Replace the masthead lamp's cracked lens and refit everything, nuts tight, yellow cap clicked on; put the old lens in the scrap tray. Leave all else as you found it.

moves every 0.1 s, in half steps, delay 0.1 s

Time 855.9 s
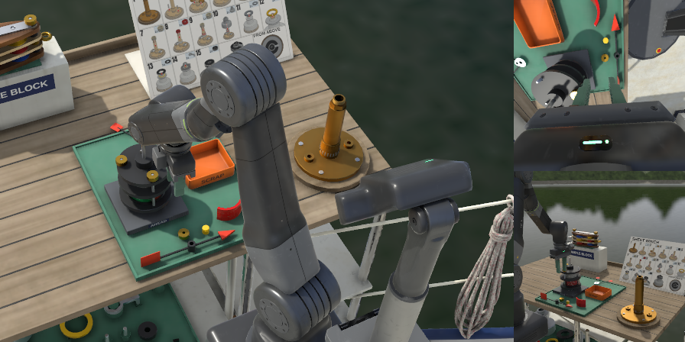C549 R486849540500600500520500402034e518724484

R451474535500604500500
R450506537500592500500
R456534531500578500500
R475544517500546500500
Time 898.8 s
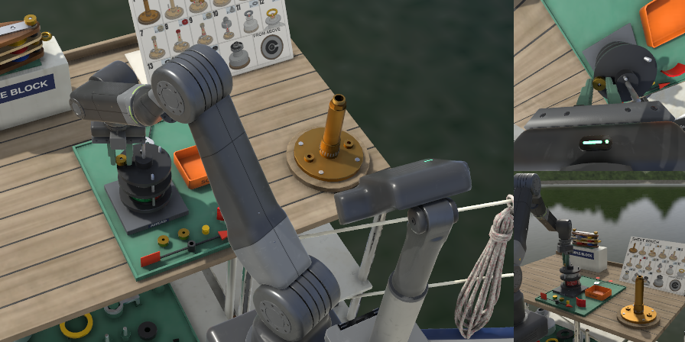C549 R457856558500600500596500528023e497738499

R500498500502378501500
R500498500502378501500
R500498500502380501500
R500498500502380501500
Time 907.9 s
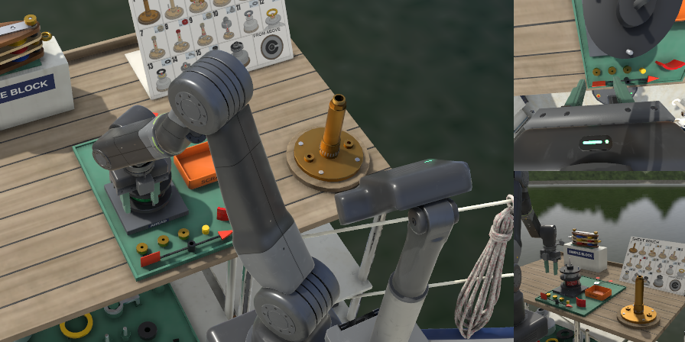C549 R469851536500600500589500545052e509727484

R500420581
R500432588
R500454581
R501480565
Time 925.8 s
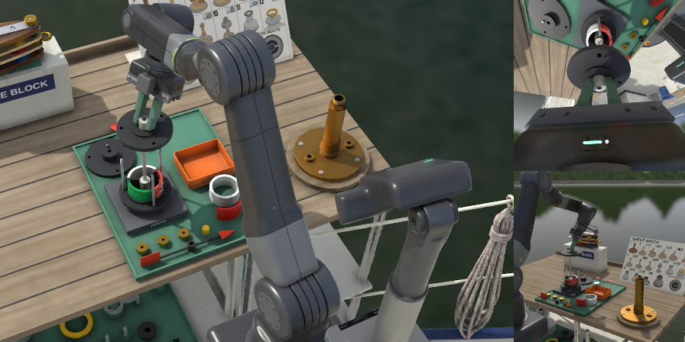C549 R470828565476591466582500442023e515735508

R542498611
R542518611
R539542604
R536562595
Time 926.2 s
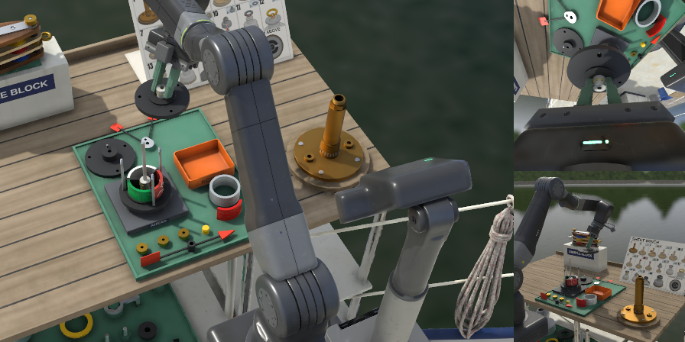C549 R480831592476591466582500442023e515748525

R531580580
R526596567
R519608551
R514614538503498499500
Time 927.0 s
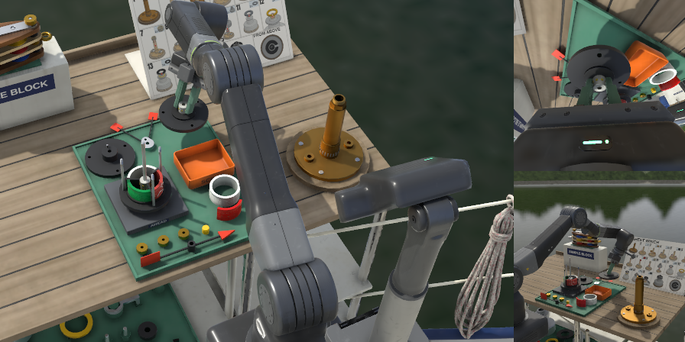C549 R487874612477591466582500443023e514781548

R501558498
R501532498
R501514498
R501510498
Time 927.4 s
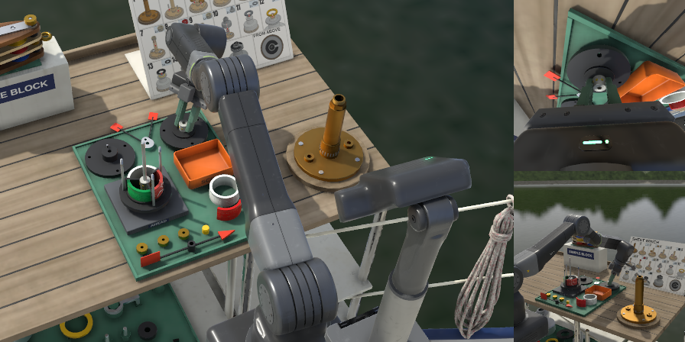C549 R487885612477591467582500443023e513787550

R499504497
hold
hold
hold
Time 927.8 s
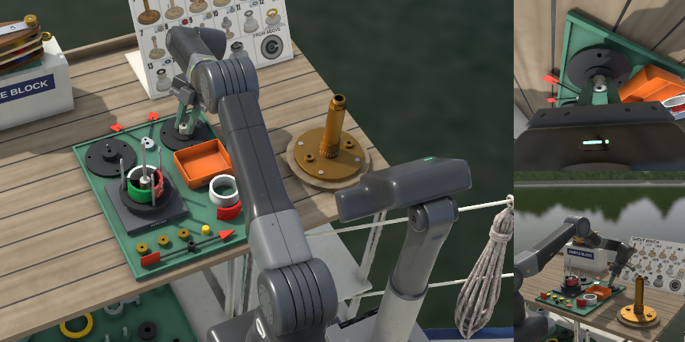C549 R487887612477591467582500443023e513787550

hold
R501498498500500500515
hold
hold
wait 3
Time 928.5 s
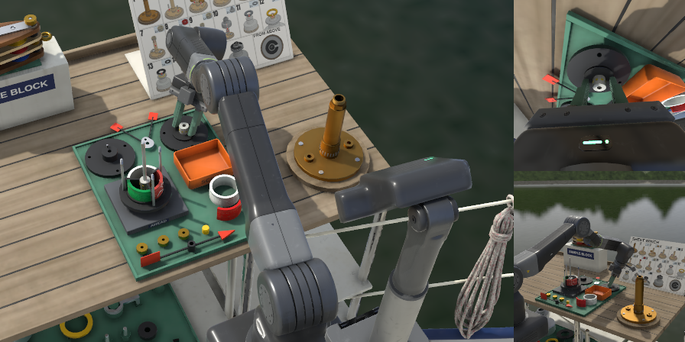C549 R487887612477591467582500443038e513788551

R499496497
R499488497
R499476497
R501460498
R500448493500500500495
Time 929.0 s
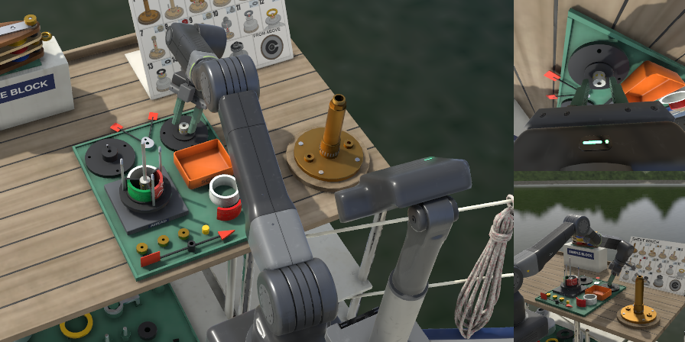C549 R487882612477591467582500443038e513785550

R496440476500496500500
R491438451500492500500
R487432425503486499500
R483426405504480498495
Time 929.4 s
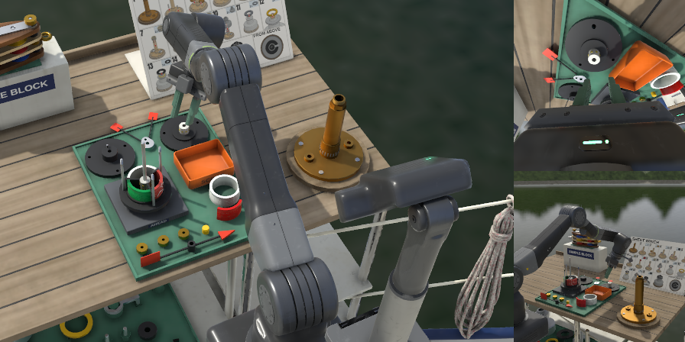C549 R485867600480592466586501450028e513770542

R481422397504476498500
R481424394502476497495
R483426394502476497500
R483428394504474498496
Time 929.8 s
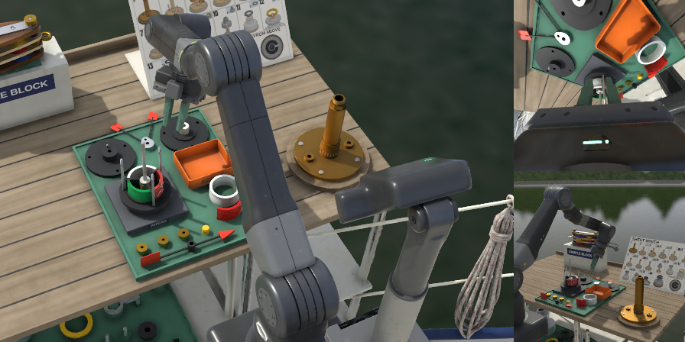C549 R481851578487593466594500466019e511749524

R482428395503476499500
R482432400503480499500
R486446419501486498500
R491466441500490500500
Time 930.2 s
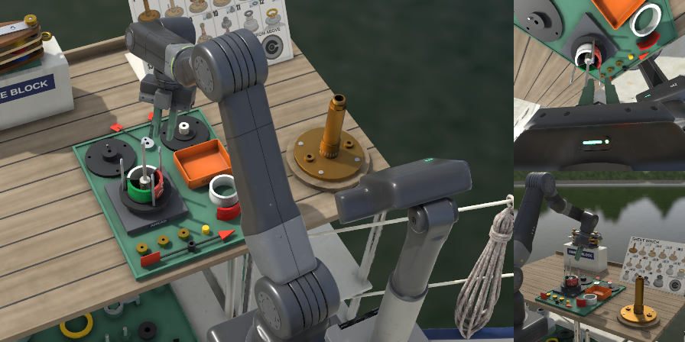C549 R478839560492594467598500478019e512735506

R495502471
R499534490
R500562500
R501576498
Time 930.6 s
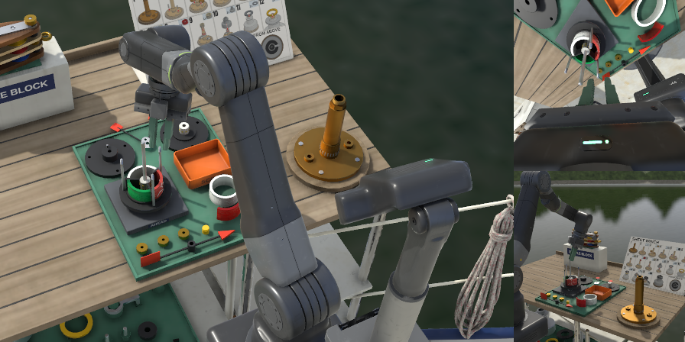C549 R477845557493594466598501480019e511736506

R501582498
R501578498
R501560498
R501538498
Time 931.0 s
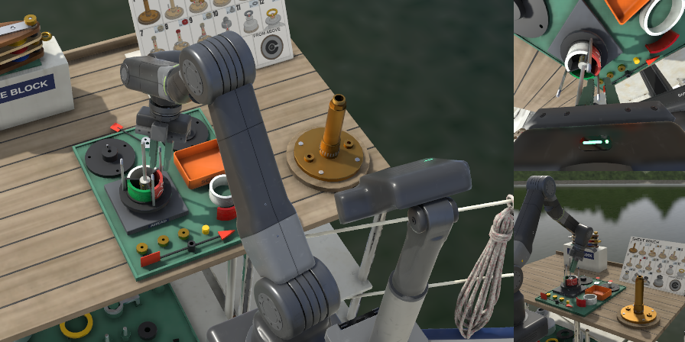C549 R477862557493594466598500480019e506742513

R503518499
hold
hold
R501498498
R501500498
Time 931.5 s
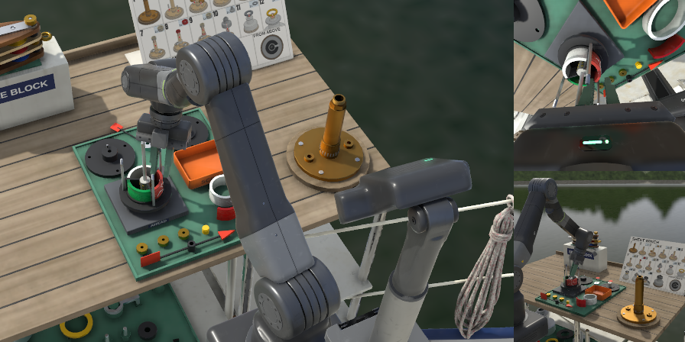C549 R478864557493594466598501480019e506743514

R501510498
R502520497501502498500
R501526498
R501528498500500500500
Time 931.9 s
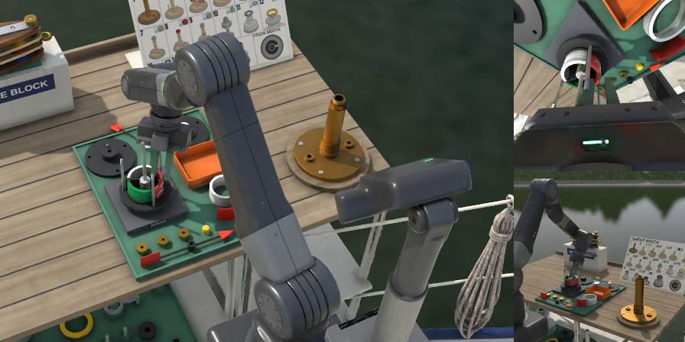C549 R477868557493594467598500479019e504745515

R501522498
R501514498
R501508498
hold
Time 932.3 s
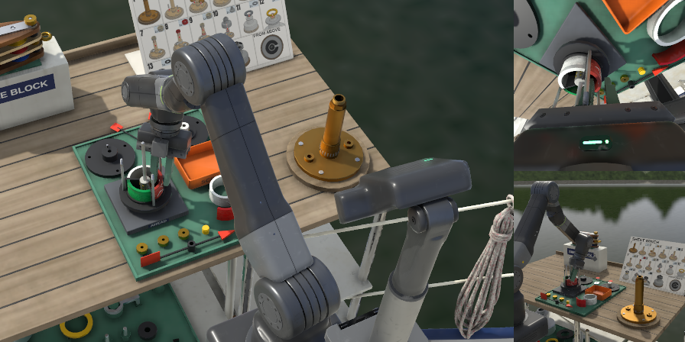C549 R478872557493594467598500479019e503747517

hold
R501498498500500500495
hold
hold
R501498498500500500496
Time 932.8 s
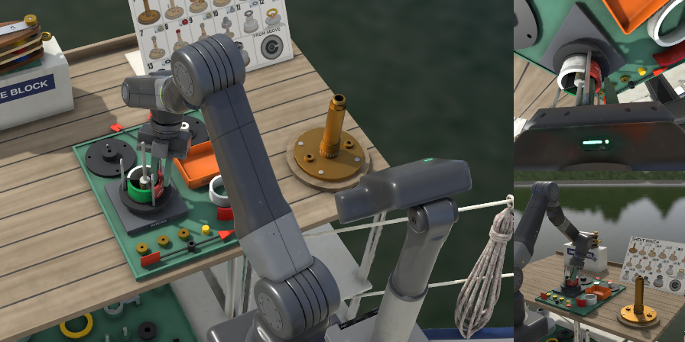C549 R478872557493594466598500479014e503747517

hold
R501498498500500500497
hold
hold
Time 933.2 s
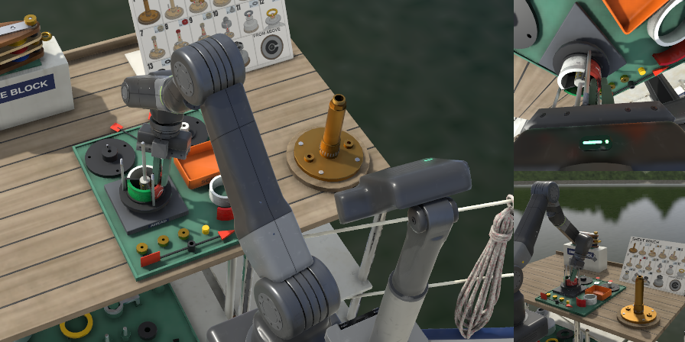C549 R478871557493594466598500479007e503747517

hold
R501498498500500500497
hold
hold
R501480498
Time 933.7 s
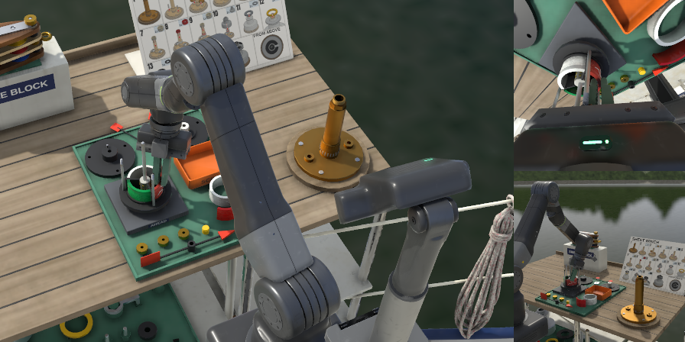C549 R478871557493594466598500479006e503747517

R501458498
R501438498
R501426498
R501422498
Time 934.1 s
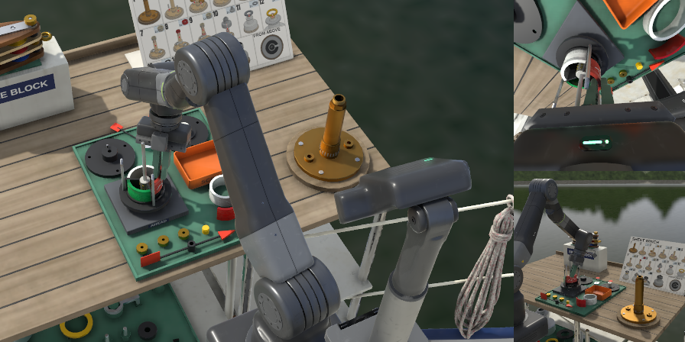C549 R477862557493594466598500479006e507741512

R501422498
R501424498
R503432502500502500500
R516462515500512500500
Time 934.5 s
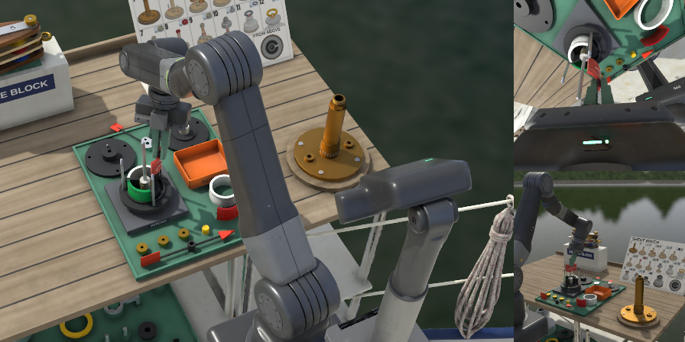C549 R478845557493594467598500479006e511735506

R532498535500528500500
R550534559499554502500
R564560573500572500500
R570578576500558500500
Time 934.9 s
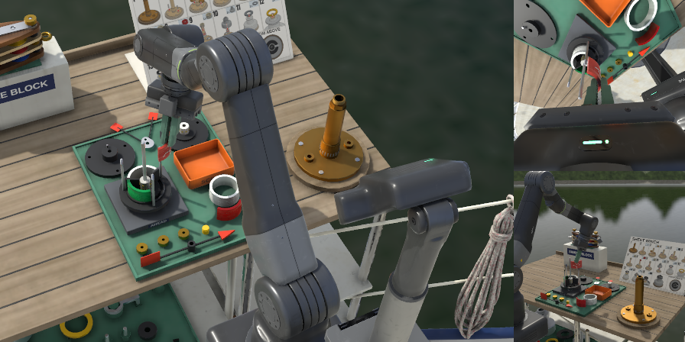C549 R485847566483594470588500452006e517738513

R567588573502534501500
R560598565502516501500
R552602553
R533592534
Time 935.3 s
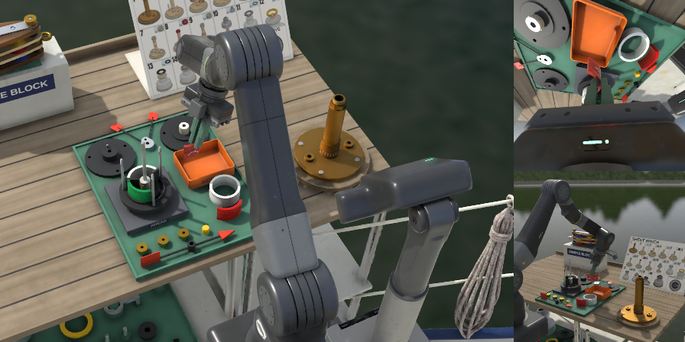C549 R499867581476594474574500433006e521751530

R516572515
R505546503
R501526498
R499510497
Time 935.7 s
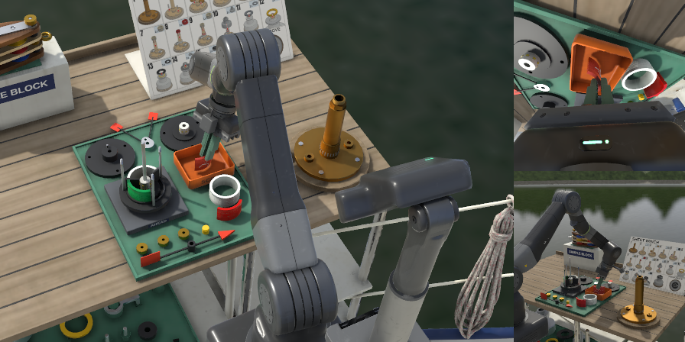C549 R502881585477594474574500433006e520758536

hold
hold
R499500497500500500513
hold
hold
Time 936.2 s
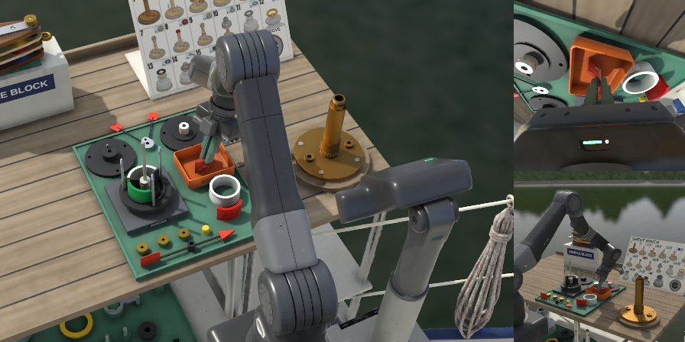C549 R502882585477594475574500433018e520758536

hold
hold
hold
R501488498
R501472498
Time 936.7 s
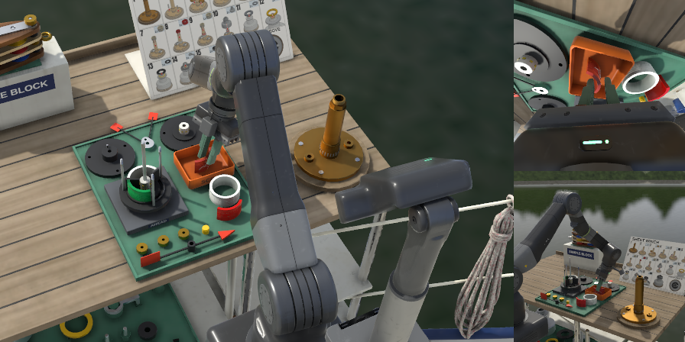C549 R502882585477594475574500433019e520758536

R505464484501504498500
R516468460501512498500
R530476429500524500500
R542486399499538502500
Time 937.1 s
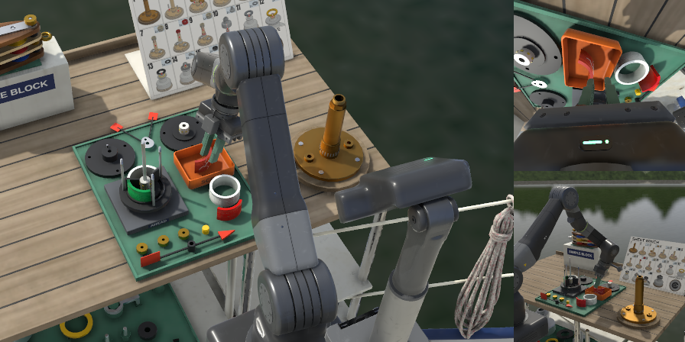C549 R507875574474594478565500424019e523749529

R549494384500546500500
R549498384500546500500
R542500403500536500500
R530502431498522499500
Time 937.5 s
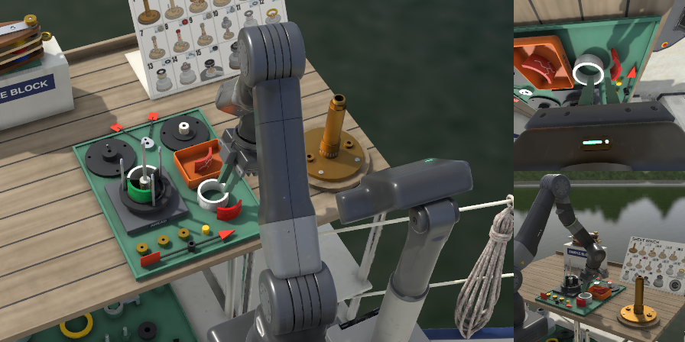C549 R516875554468594487541501409019e530737517

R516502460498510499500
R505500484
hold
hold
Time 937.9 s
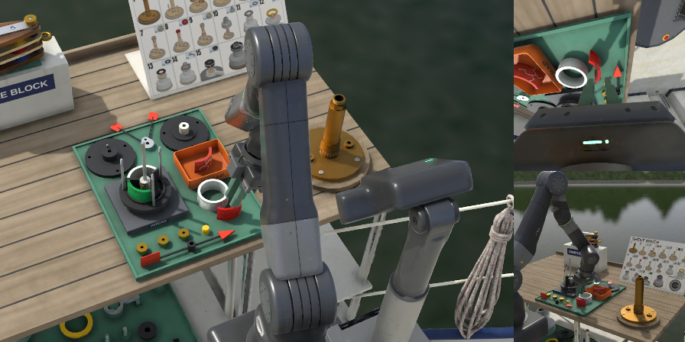C549 R518875549468594487537500407019e532736516

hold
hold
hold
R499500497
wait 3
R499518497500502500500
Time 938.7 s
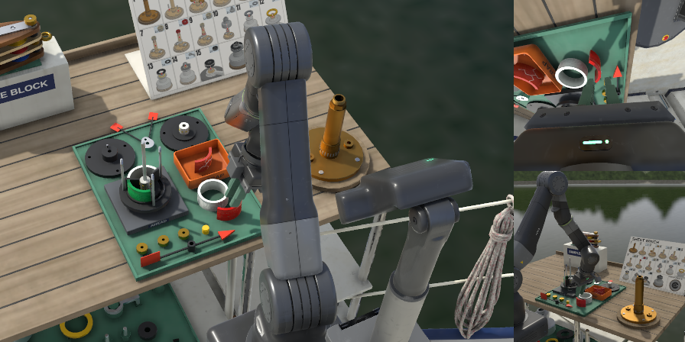C549 R518875549468594487537500407019e531736516

R498538496
R498540496
R499528497
R499514497
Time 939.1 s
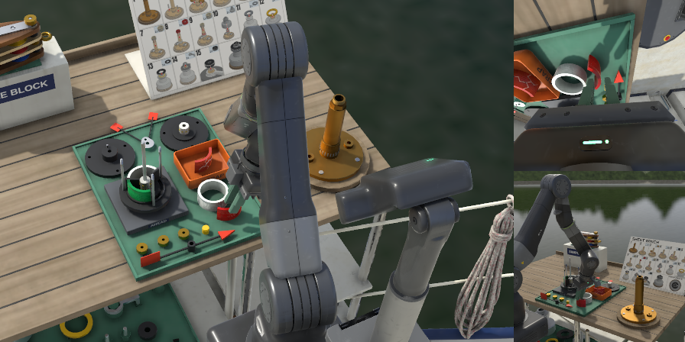C549 R517882549468594487536500407019e530741522

hold
hold
R501498498500500500495
hold
hold
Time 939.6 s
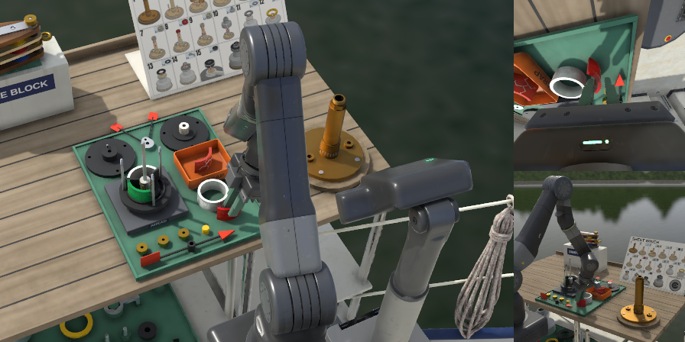C549 R517883549468594487536500407019e530741522

hold
R499498497500500500496
hold
R501500498502500501497
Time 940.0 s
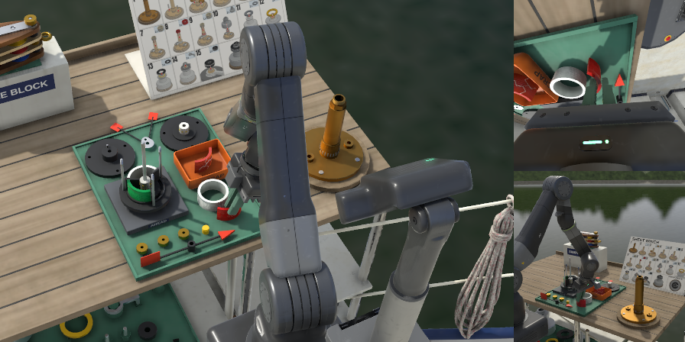C549 R517883549468594487536500407010e530741522

R501500498
R501500498500500500497
hold
hold
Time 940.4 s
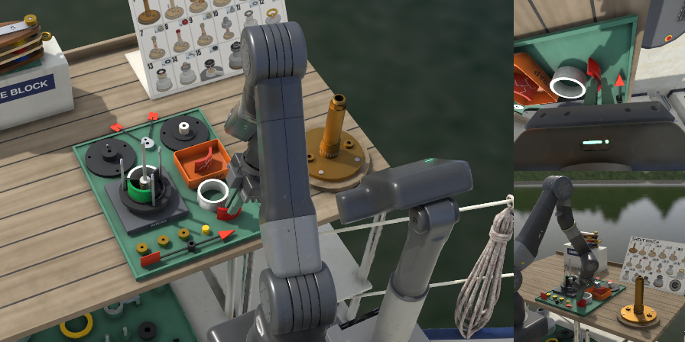C549 R517883549468594487536500407006e530741522

hold
R498484499
R496468499501498498500
R480448501501486498500
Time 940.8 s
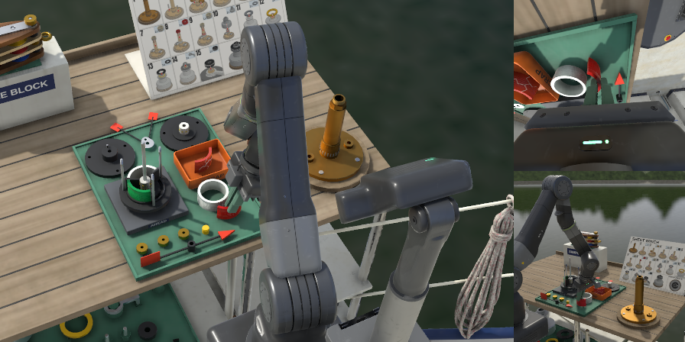C549 R517879549469594487538500407006e530739520

R457434503500470500500
R434420510500450500500
R417410513500436500500
R409408515500426500500
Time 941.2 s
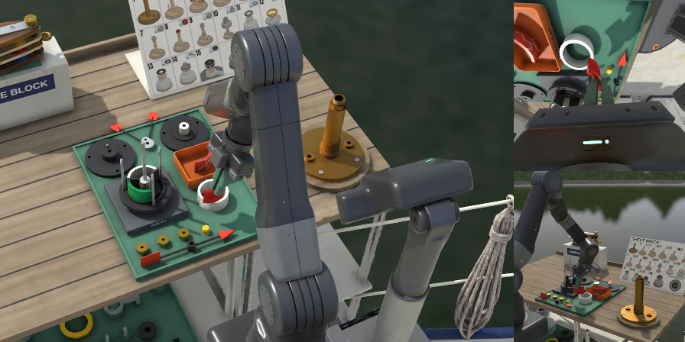C549 R504864551475594478566500425006e525733509

R409412515500424500500
R410416518499428502500
R413424517499436502500
R429448513500454500500
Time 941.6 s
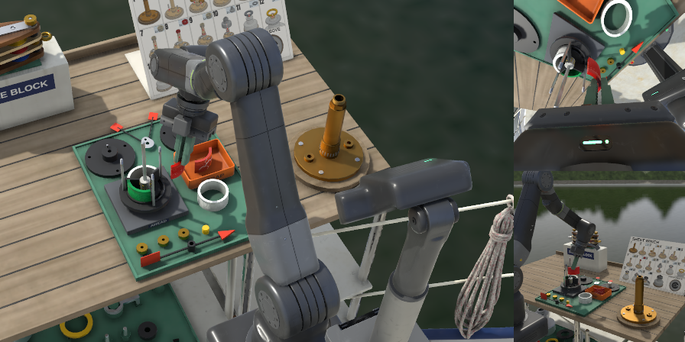C549 R483844555491594468596500472006e515733505

R450474508500472500500
R476512504499488502500
R493540500
R501556498
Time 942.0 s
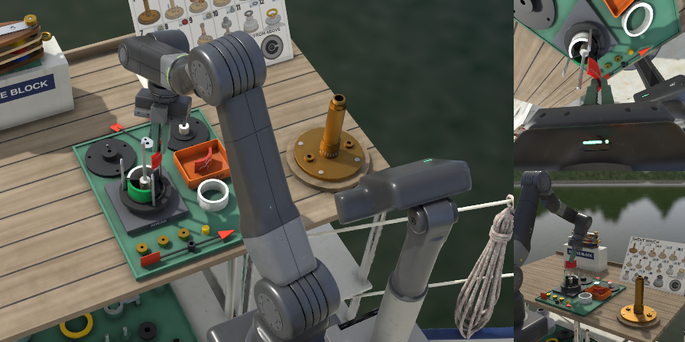C549 R478847556494594466598500480006e510736507

R501560498
R503562499
R503560499
R501554498
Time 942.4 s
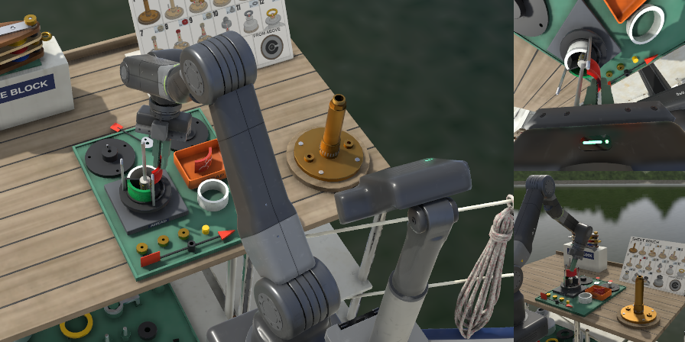C549 R478862556493594466598500480006e507742512

R501546498
R501534498
R501522498
R498510499
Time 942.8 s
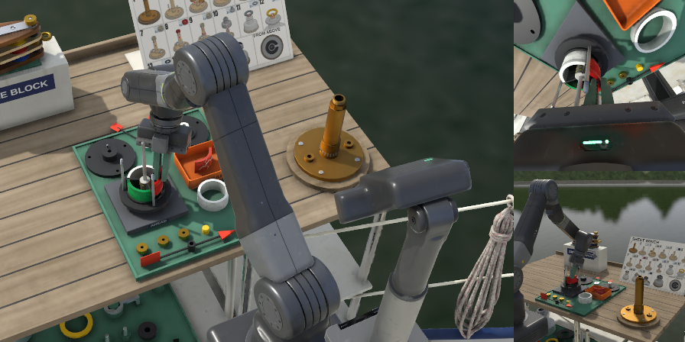C549 R478868556493594466598500480006e504745516

R496502499
R493498500
R490498501
hold
